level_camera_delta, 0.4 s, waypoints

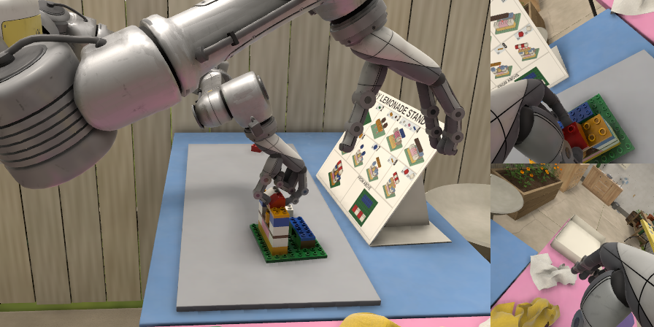R 191 186 617, 0 100 0, 100 0 8, 104, tips 9 -10 133, 25 112 135, 7 113 135, -11 113 131. L 74 427 952, -19 98 -8, -95 -21 -24, 15, tips 16 -28 122, 18 -69 121, 7 -48 68, -11 -46 61. Base. Camera 538, 1 34 94, 100 -2 0

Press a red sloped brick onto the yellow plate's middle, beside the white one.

R500500500 L499498499500500500504t499503500i499497501m500500500r500501500
